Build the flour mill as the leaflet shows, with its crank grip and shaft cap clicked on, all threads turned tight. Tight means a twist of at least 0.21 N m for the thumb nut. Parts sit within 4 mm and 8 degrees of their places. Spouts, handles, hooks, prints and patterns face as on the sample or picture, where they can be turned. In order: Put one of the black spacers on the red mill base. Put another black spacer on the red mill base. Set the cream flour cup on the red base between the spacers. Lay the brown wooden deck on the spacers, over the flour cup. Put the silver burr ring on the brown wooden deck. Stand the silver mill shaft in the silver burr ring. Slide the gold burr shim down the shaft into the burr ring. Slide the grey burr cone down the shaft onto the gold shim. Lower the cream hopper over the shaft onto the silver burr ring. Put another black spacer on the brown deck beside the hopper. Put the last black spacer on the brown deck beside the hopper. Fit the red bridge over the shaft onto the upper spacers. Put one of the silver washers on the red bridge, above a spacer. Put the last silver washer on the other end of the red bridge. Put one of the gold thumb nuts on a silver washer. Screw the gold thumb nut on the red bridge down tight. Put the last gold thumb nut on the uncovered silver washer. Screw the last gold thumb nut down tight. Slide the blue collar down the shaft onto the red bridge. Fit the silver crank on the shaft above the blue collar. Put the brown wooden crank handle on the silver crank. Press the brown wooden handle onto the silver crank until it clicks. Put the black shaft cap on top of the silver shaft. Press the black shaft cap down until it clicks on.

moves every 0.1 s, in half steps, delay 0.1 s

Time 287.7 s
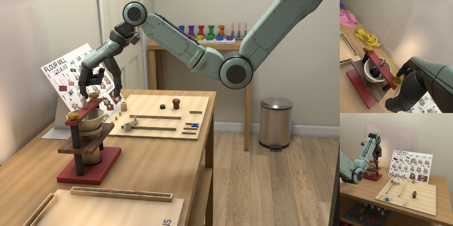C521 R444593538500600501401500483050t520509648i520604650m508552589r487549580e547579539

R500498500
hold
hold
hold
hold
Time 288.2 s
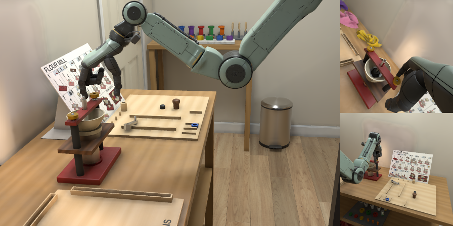C521 R444593538500600500402500483050t520509648i520604650m508552589r487549580e547579539

hold
R517500521
R534502538
R540502532
R541500514i500495500
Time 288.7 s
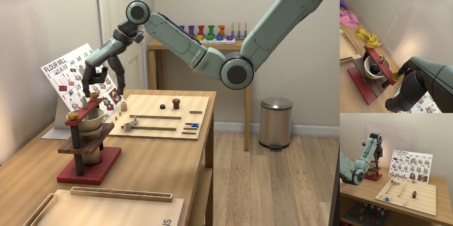C521 R447593542499600500401500483053t520509648i520608650m508552589r487549580e550580541

R537500488i501493500
R530500464i501493500
R513500451i502495501
R493502450
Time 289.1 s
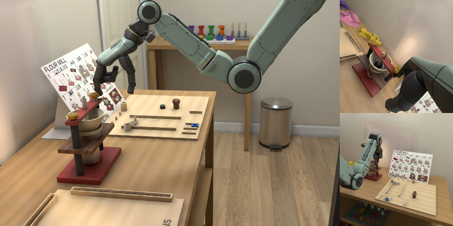C521 R455593542499600500401499484049t520508648i518601649m508552589r487549580e555584540

R474502466i502503501
R461502486i501505500
R463500510i500505500
R472498532i499507499
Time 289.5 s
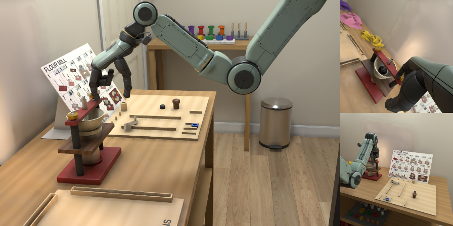C521 R451594534500600500402500483047t520508648i521598650m508552589r487549580e552582537

R489498549i497507499
R507500556i497502499
R527500540i497495500
R539498516i498492501
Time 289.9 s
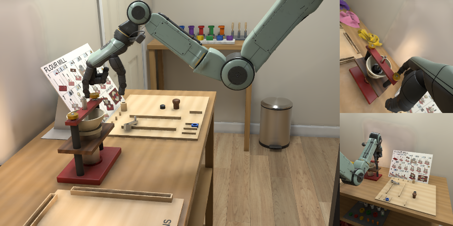C521 R448594542500600500402500482054t520509648i520612649m508552589r487549580e550580541

R537498486i499492501
R528500464i500494501
R509502453
R491504452
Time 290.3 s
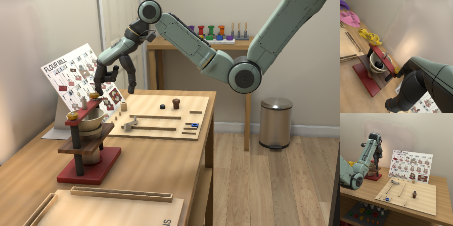C521 R455593541499600500401499484049t520508648i518601650m508552589r487549580e555584540

R474502468i502504500
R463500486i501506500
R463500510i500509500
R468500532i499509499
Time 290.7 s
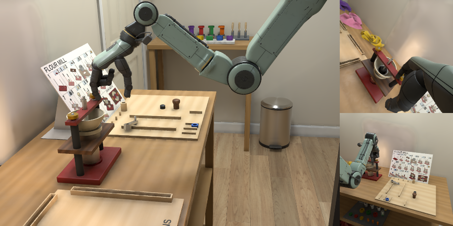C521 R451593534500600500402500483047t520508648i521597650m508552589r487549580e552582537

R485500549i498509499
R506500558i497504499
R525498543i497496500
R537498516i498493500
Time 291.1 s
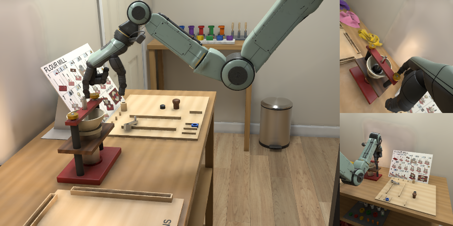C521 R448594542500600500402500482055t520509648i520613649m508552589r487549580e550581541

R537498486i499493501
R528500464i500494501
R509502453i502496501
R491502452
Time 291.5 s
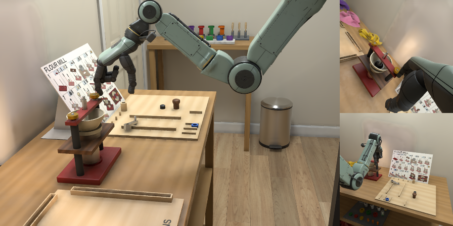C521 R455593541499600500401499484050t520508648i517602650m508552589r487549580e555584540

R474502468i502503500
R461500486i501505500
R461500510i500508500
R468500532i499509499
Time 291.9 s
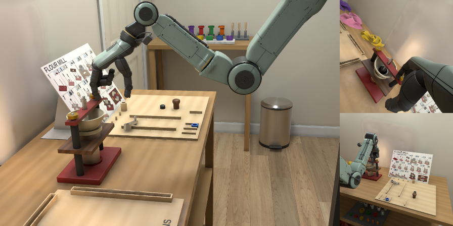C521 R451593534500600500402500483047t520508648i521597650m508552589r487549580e552582537

R487500549i498509499
R506500558
R525498543i497496500
R537498518i498492500
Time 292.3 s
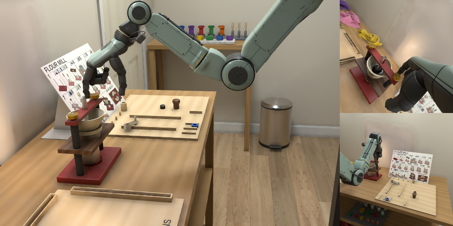C521 R448594541500600500402500482055t520509648i520613649m508552589r487549580e550581541

R537500486i499492501
R526500464i500494501
R507500453i502496501
R491502452
